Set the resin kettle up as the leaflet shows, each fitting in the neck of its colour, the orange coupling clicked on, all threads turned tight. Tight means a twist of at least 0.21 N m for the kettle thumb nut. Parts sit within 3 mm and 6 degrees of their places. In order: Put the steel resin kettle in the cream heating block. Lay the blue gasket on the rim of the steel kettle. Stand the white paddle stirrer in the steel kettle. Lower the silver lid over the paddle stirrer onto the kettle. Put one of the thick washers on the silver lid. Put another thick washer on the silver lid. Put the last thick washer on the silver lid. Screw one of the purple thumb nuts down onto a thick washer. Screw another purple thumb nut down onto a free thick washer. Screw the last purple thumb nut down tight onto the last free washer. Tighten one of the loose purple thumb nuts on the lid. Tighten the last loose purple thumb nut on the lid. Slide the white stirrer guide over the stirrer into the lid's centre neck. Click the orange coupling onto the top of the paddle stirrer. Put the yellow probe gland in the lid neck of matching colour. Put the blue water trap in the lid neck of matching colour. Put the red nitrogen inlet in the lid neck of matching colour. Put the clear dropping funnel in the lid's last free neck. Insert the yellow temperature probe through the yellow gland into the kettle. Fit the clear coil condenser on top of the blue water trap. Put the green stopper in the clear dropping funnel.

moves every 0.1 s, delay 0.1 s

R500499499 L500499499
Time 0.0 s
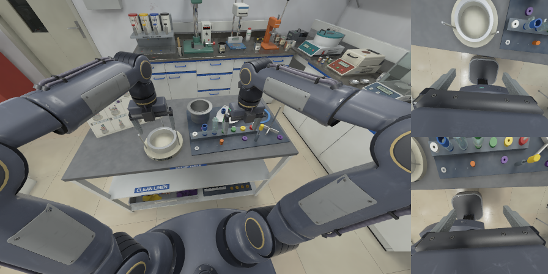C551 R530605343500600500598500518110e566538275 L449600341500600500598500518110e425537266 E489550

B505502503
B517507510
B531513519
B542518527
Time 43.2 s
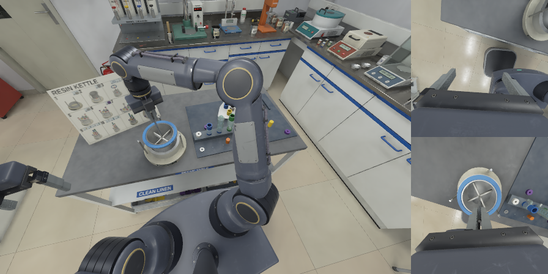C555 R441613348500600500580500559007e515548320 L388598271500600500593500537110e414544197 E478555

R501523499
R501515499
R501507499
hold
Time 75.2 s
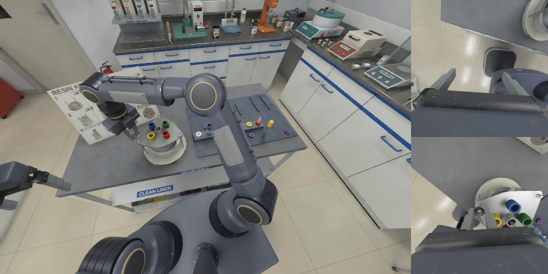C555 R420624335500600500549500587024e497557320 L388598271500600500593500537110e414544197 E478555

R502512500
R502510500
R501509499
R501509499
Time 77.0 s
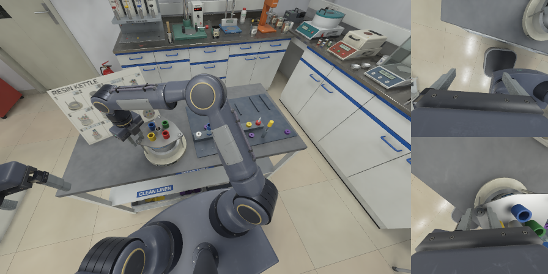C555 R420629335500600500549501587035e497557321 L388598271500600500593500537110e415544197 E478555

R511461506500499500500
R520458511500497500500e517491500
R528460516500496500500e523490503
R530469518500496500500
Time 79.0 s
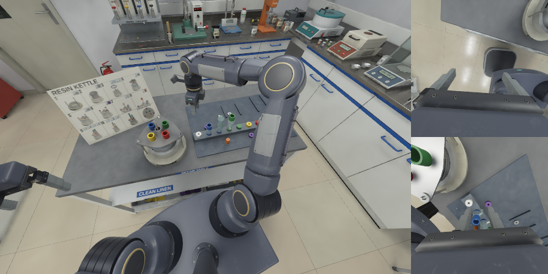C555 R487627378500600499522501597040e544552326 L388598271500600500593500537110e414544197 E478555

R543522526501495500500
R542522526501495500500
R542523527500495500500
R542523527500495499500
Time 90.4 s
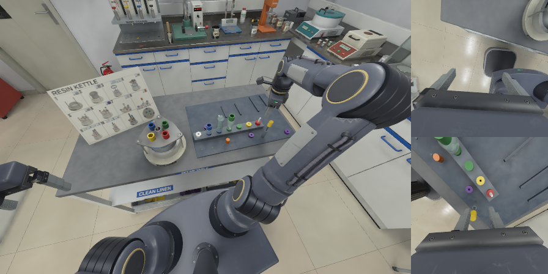C555 R578627372500600500536500593042e566543299 L388598271500600500593500537110e414544197 E478555

R550520499501499500500
R546529500
R541534500500499499500e519519515
R538536500
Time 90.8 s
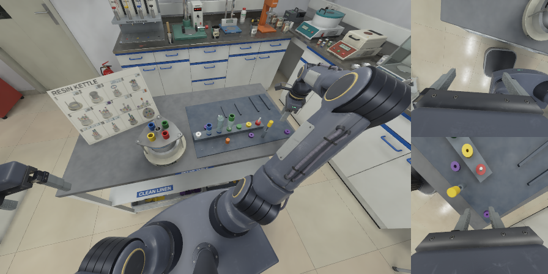C555 R598636372500600500535500594042e573549306 L388598271500600500593500537110e414544197 E478555

R538536499
R533531499
R524523499501499500500
R513512499
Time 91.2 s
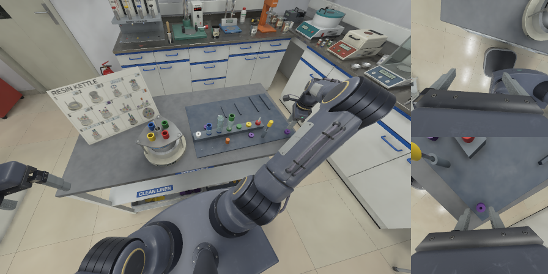C555 R613651372500600500534500594042e580558311 L387598271500600500593500537110e414544197 E478555

hold
R500499499
hold
R499501499
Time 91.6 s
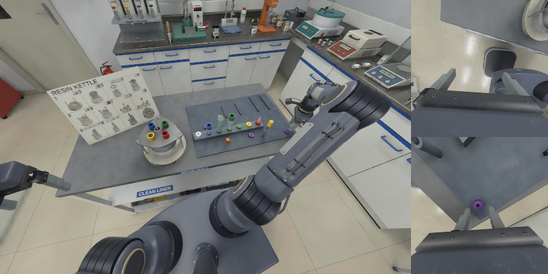C555 R616653372500600501533499594042e581558311 L388598271500600500593500537110e414544197 E478555

R499509498499501500500
R498518496
R498520497
R499516498500500499500
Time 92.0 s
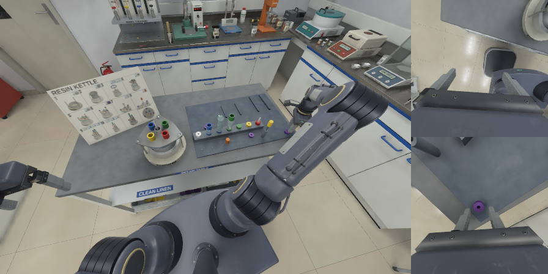C555 R615659371500600499534501594042e582560313 L388598271500600500593500537110e414544197 E478555

R500513499
R499510499
R500505499
R500501499
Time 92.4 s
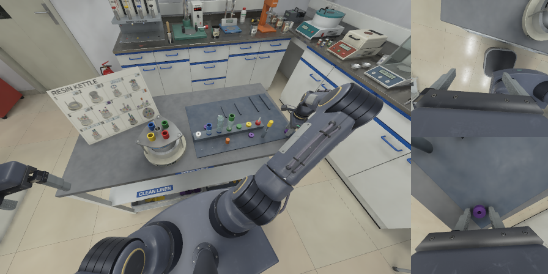C555 R615664371500600499534500594042e583562314 L388598271500600500593500537110e414544197 E478555

hold
R499499499500500500460
R500499499500500500460
R500499499500500500460
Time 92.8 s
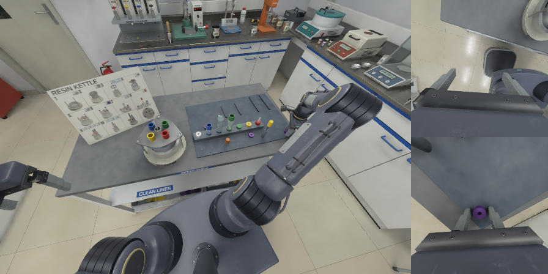C555 R615664371501600499534500594034e583562314 L388598271500600500593500537110e414544197 E478555

R500499499500500500466
hold
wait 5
R498485499
R495471499501499500500
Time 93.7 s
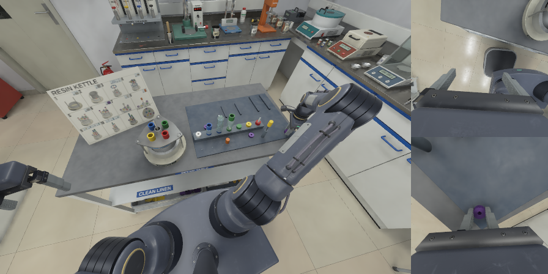C555 R615664371500600499534501594026e582561314 L388598271500600500593500537110e414544197 E478555

R486463497501494500500
R476463494500488500500
R468461493499484500500
R463461492499482500500
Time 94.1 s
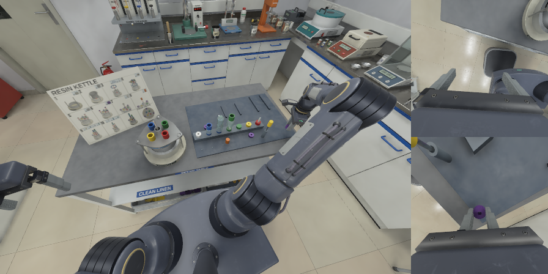C555 R608648370501600500522500597026e576551306 L388598271500600500593500537110e414544197 E478555

R461460491500482500500
R462461491500482500500
R461466491500481501500
R460474491499481501500
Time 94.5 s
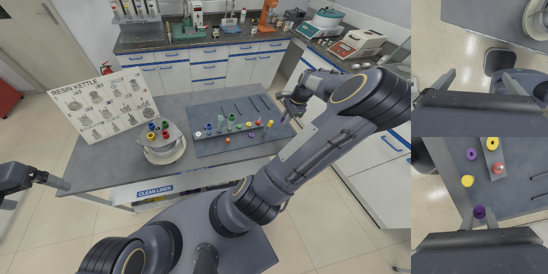C555 R591632367501600500495500600026e568542296 L388598271500600500593500537110e414544198 E478555

R460482492499481500500
R461489492500481500500
R462495492500481501500
R461497492500481500500
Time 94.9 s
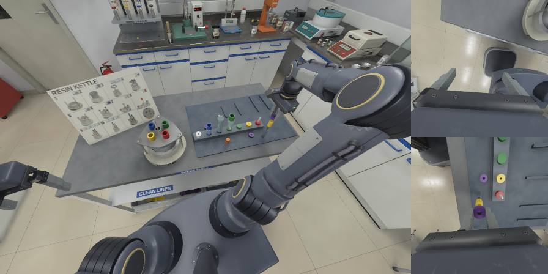C555 R574625363501600500467500594026e563539290 L388598271500600500593500537110e414544198 E478555

R460497492500481500500
R461497492500482500500
R460497492500481501500
R460497491500481501500
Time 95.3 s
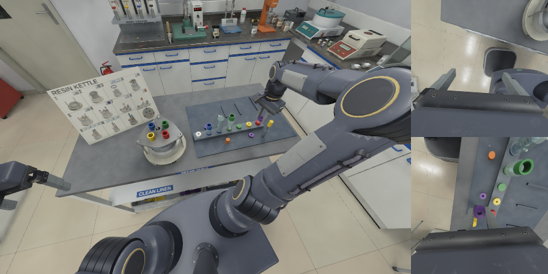C555 R557624360501600500441500581026e561537287 L388598271500600500593500537110e414544198 E478555

R460497491500481500500
R458497491500481500500
R461497492500481500500
R463497492500481500500
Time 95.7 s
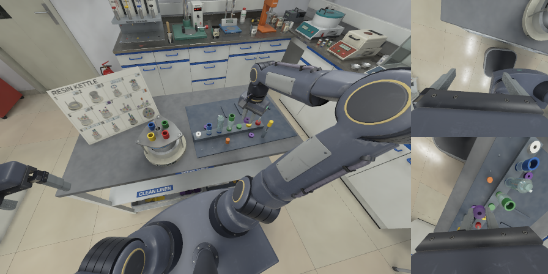C555 R539623357501600501421500561026e561537287 L388598271500600500593500537110e414544198 E478555

R464497492500482501500
R462497492500481501500
R460497492500481500500
R460497492499481500500
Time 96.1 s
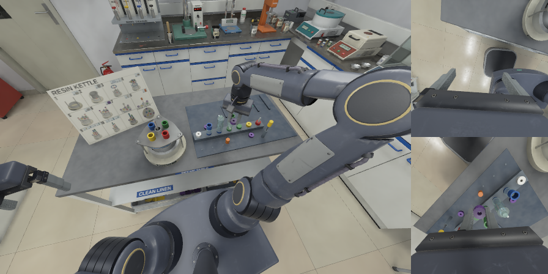C555 R523622354501600501407500536026e561538291 L388598271500600500593500537110e414544198 E478555

R462497492499481500500
R461497492500481500500e499506522
R461497492501481501500
R462498492500482501500
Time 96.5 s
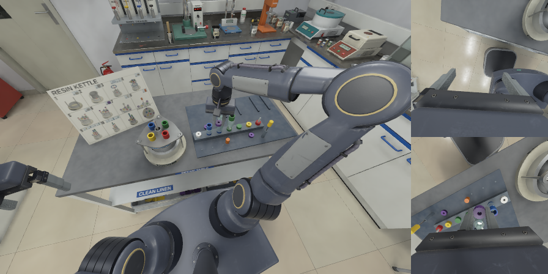C555 R506621351501600501400501508026e560540300 L388598271500600500593500537110e414544197 E478555

R461497491500482500500
R460497491500481500500
R461497492500481500500
R462497492500481500500
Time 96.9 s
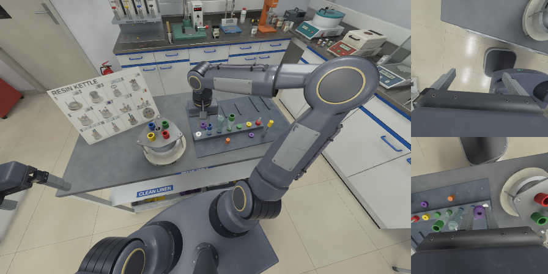C555 R489620347501600501402501480026e554544312 L388598271500600500593500537110e414544197 E478555

R461497491500481500500
R463497492500482501500
R468498493500484501500
R476498494500486500500
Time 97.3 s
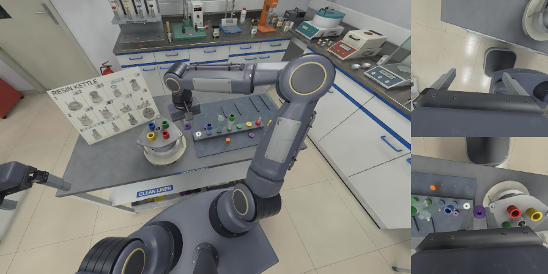C555 R472619344500600501411501454026e544548321 L388598271500600500593500537110e414544197 E478555

R487498496500481500500
R497499499500475500500
R501500500500472501500
R501500499500473500500
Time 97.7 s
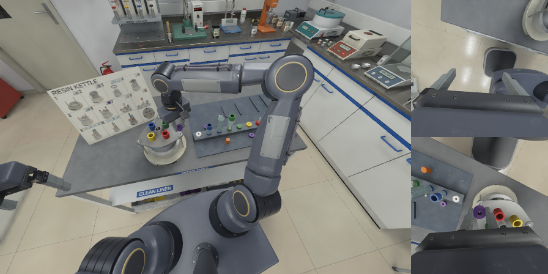C555 R467618343500600501430501428026e542550325 L388598271500600500593500537110e414544197 E478555

R501499499500484500500
R501499499500495500500
hold
hold
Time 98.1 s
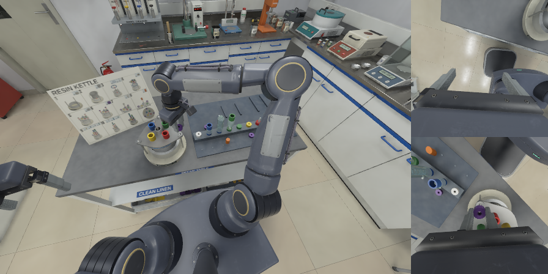C555 R467619343500600501446501416026e543551326 L388598271500600500593500537110e414544197 E478555

hold
hold
hold
R502500499
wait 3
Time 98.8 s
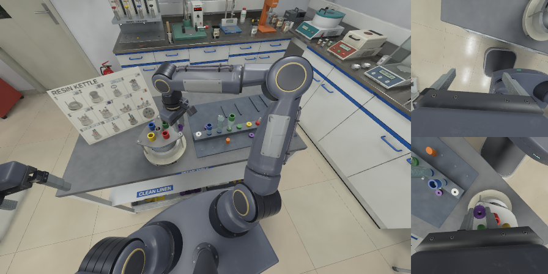C555 R467619343500600501446501416026e543551326 L388598271500600500593500537110e414544197 E478555

R498508500
R495516501
R496518501
R499515500
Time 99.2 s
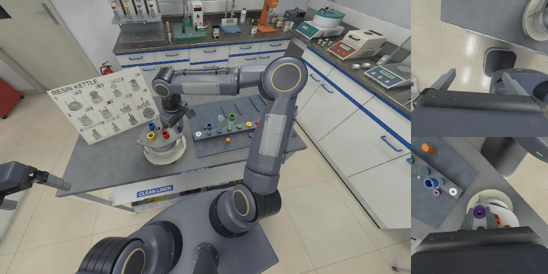C555 R466624344500600501446501416026e541553328 L388598271500600500593500537110e414544197 E478555

R501512499500499501500
R501509499e501505506
R501505500
R501502500
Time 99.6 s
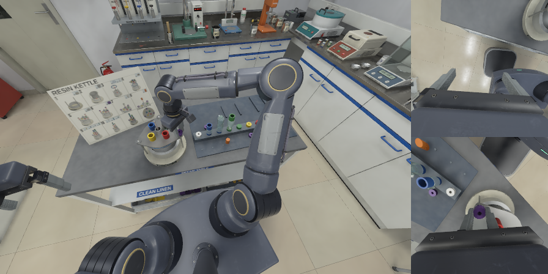C555 R465628344500600501447500415026e541555330 L388599271500600500593500537110e414544197 E478555

hold
hold
R501501500500523500500
R501501500500546500500
R501502500500554500500
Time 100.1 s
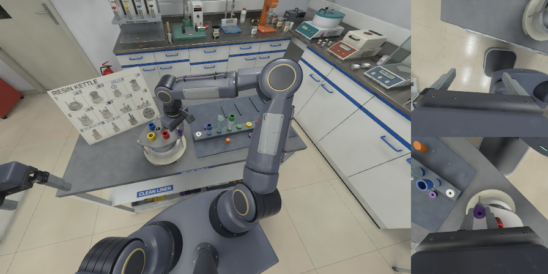C555 R465628344500600501429500430026e540553328 L388599271500600500593500537110e414544198 E478555

R501502500500555501500
R501501500500555501500
R501501500500555501500
R501501500500555501500
